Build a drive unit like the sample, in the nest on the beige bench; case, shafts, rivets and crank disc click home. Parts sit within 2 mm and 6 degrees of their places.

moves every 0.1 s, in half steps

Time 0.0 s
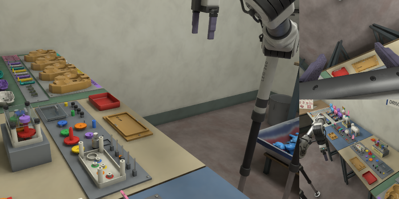C522 R547541508500600500531500405110e568504423

hold
B501498501
B503494503
B506488507
B509481511
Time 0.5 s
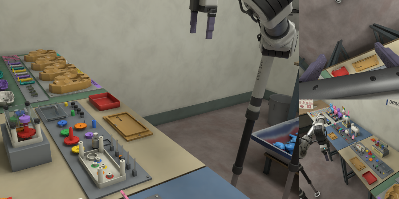C522 R545541509500600500532500405110e567504424

B512475515
B515470517
B517466520
B519462522
B521459524
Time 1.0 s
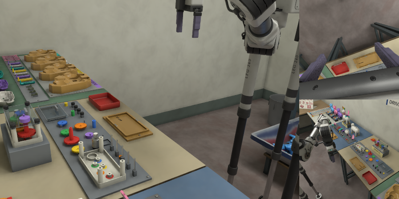C522 R533541514500600500538500408110e561504430

B522456525
B522455526
B522455526
B522457526
B521458525
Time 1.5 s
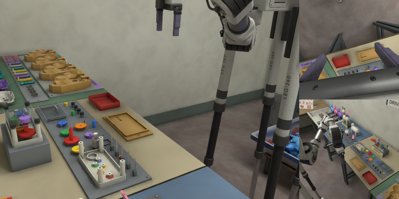C522 R515541519500600500546500411110e551504438

B520461523
B518464521
B516469518
B513473515
B510479512
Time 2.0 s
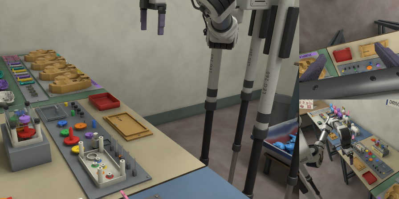C522 R502542522500600500552500415110e543504444

B507485509
B504492505
hold
hold
hold
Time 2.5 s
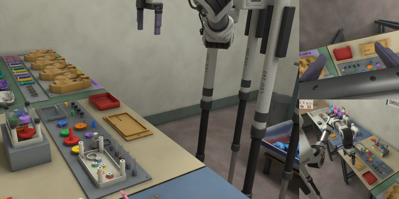C522 R500541522500600500553500415110e541504445

hold
hold
R496502489500496500476
R493506474500490500500
R486516448500478500500
R478528427500470500500
